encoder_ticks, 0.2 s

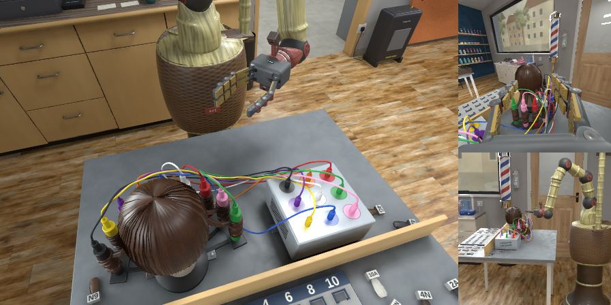R joints -32 15 38 112 -97 86 -15, 555 6 301, 64 -77 -4, -77 -64 0, 79. Torso joints 232. Base. Camera 1037 -115 674, -66 14 -74, 23 97 -2
1682,2216,2479,3326,949,3027,1883,79,232,0,0,2048

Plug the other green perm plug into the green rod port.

done
